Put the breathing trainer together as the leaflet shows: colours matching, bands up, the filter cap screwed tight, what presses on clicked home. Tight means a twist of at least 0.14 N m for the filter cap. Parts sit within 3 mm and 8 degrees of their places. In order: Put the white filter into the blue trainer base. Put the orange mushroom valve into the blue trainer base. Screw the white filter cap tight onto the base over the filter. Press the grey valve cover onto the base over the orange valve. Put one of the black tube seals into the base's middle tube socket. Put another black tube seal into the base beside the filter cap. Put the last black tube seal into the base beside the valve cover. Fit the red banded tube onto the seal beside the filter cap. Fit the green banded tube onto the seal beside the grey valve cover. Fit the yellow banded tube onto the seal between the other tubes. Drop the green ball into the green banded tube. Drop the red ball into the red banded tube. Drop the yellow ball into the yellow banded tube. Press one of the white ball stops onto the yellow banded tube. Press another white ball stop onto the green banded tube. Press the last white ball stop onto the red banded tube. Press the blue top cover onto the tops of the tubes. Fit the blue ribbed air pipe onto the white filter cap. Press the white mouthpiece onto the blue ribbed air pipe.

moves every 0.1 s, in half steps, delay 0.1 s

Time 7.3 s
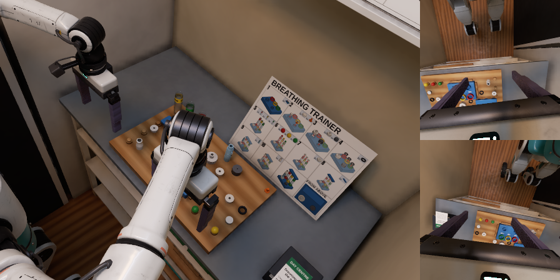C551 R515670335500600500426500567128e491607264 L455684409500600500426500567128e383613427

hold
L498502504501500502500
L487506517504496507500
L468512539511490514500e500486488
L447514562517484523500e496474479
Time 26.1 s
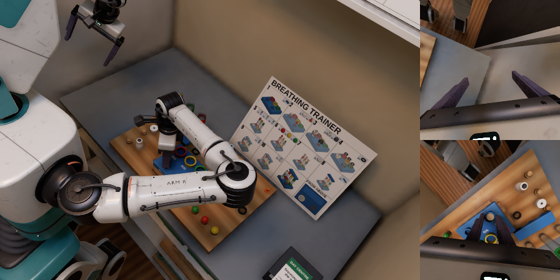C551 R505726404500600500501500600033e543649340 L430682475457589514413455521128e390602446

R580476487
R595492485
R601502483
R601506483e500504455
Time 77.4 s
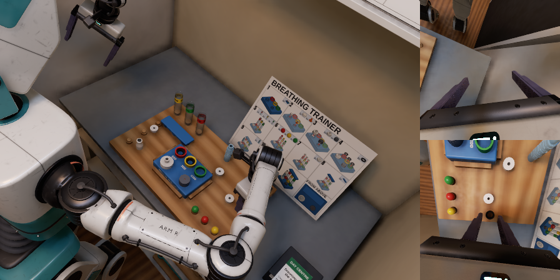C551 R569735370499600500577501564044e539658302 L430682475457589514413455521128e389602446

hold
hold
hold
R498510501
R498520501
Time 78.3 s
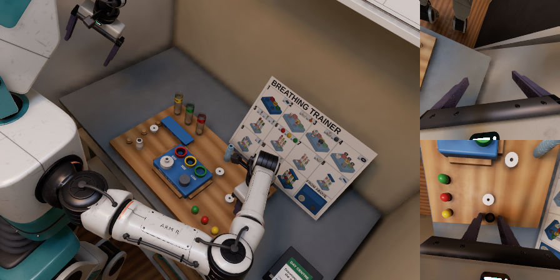C551 R569740371500600500577500564044e540659303 L430682475457589514413455521128e390602446

hold
R500500500500500500481
hold
hold
hold
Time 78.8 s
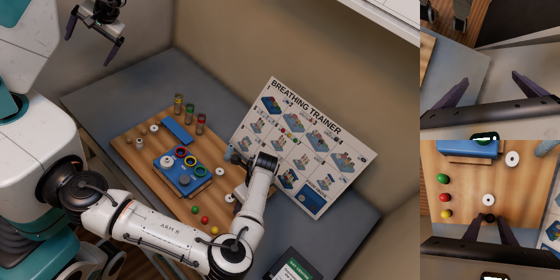C551 R569740371500600500577500564027e540659303 L430682475457589514413455521128e390602446

hold
R500500500500500500497
R500500500500500500490
hold
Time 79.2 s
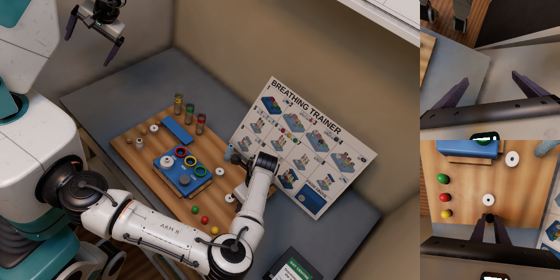C551 R568740371500600500577500564017e540659303 L430682475457589514413455521128e390602446

R500502500500500500507
hold
R500500500
hold
R500498500
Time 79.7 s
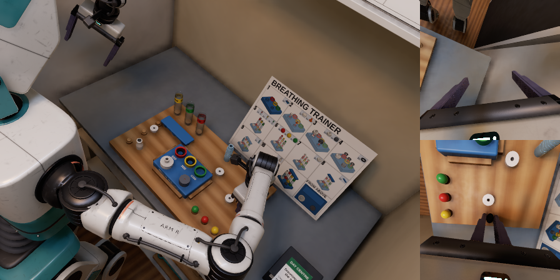C551 R568740371500600500577500564024e540659303 L430682475457589514413455521128e390602446

R500486500
R498470501
R489448509
R477432519e501482502 Le499500498
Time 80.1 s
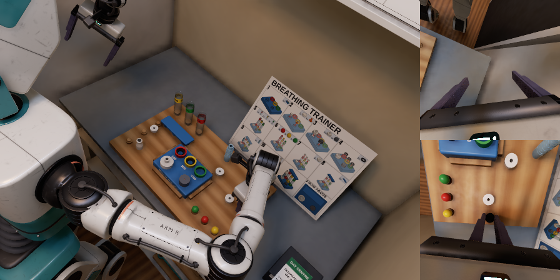C551 R568736371500600500577500564025e539658302 L430682475457589514413455521128e390602446

R456442535
R438462549
R428482555
R423492558
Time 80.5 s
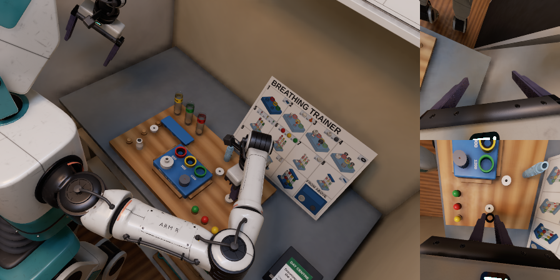C551 R555725381500600500577500564025e541655307 L430682475457589514413455521128e390602445

R422496559
R423498561
R428502558e509486556
R433508552e507490552
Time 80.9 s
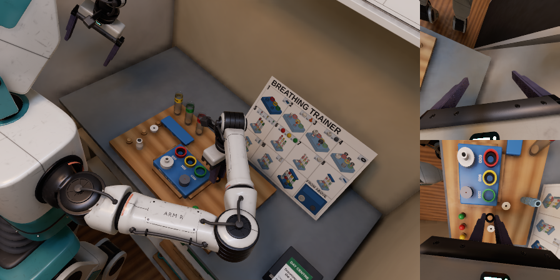C551 R541724393500600500577500564025e544653320 L430682475457589514413455521128e390602445

R456514535
R477520517
R492514505
hold
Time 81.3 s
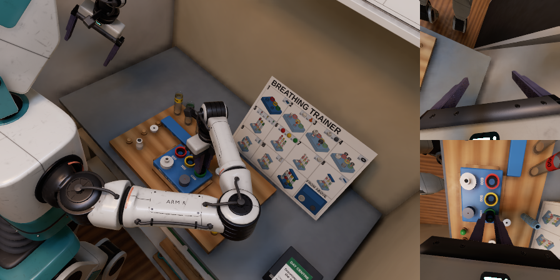C551 R532727399500600500577500564025e544653325 L430682475457589514413455521128e390602445

hold
hold
R502506499
R500512500
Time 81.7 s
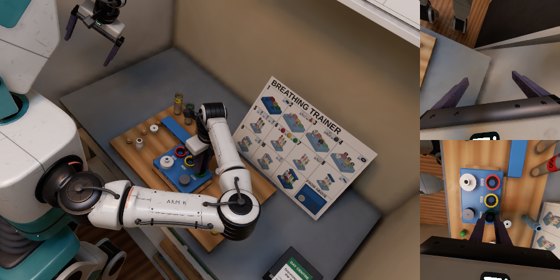C551 R532728399500600500577500564025e544654325 L430682475457589514413455521128e390602445

R500514500
R500512500
hold
R501502502
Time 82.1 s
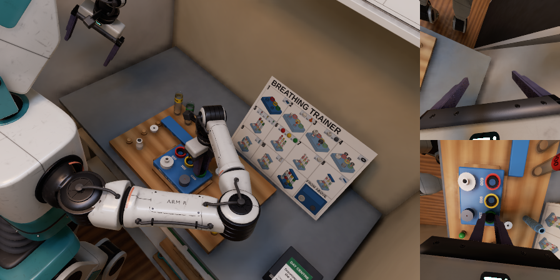C551 R532730399500600500577500564025e544654325 L430682475457589514413455521128e390602445

hold
hold
R500500500502500499514
hold
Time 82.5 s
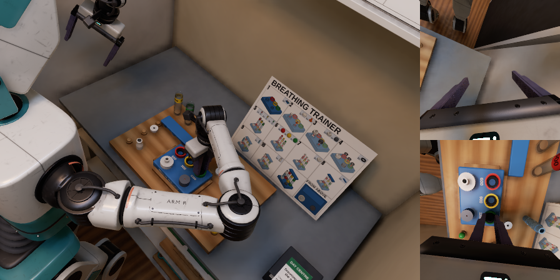C551 R532730399500600501577499564025e544654325 L430682475457589514413455521128e390602445

R500500500500500500500
hold
hold
hold
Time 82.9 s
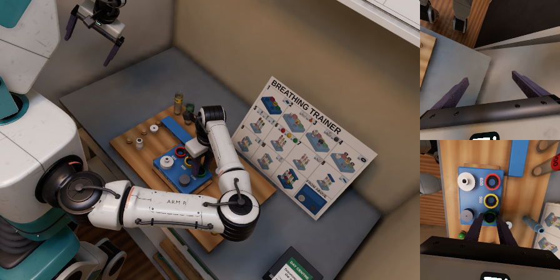C551 R532730399500600500577500564038e544654325 L430682475457589514413455521128e390602445

R500492504
R499478510
R499464532500500500505
R498454563
R496450588
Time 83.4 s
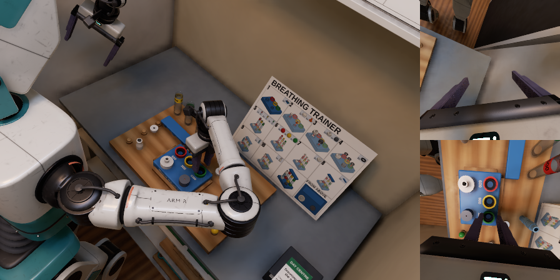C551 R532723407500600500577500564038e544652332 L430682475457589514413455521128e390602445

R495452596
R496454598e480474596
R495454600e471472596
R495456600
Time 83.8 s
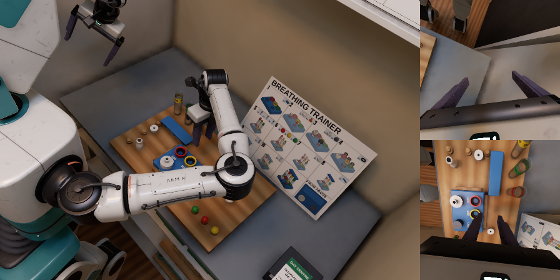C551 R531714425500600500577501564043e540646354 L430682475457589514413455521128e390602445

R497462599
R498476582
R498498553
R500510526
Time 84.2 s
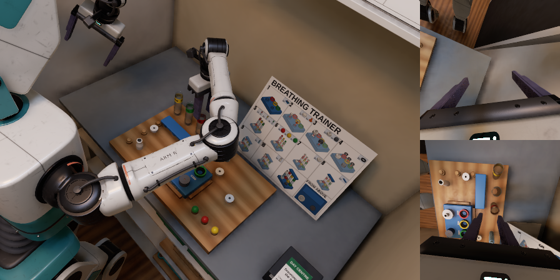C551 R530707446499600499577501564043e532645371 L430682475457589514413455521128e390602445

hold
hold
hold
hold
